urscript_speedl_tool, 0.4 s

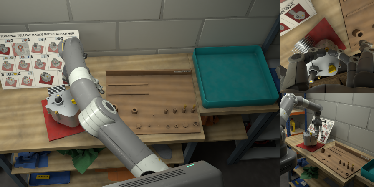R -233 1276 849, 0 100 0, 92 0 -40, 4, tips 0 -15 158, 30 104 172, 0 12 160, -30 105 171. Base. Camera 1441, 4 84 54, 100 -4 0

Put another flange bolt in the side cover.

speedl(in_tool([0.000, -0.001, -0.021, 0.00, 0.00, -0.05]), a=5)
rq_move(232)
set_thumb([0.000, -0.008, 0.000])
set_index([0.000, 0.029, -0.019])
set_middle([0.000, 0.012, 0.000])
set_ring([0.000, 0.026, -0.019])
set_base([0.000, 0.000, 0.000])
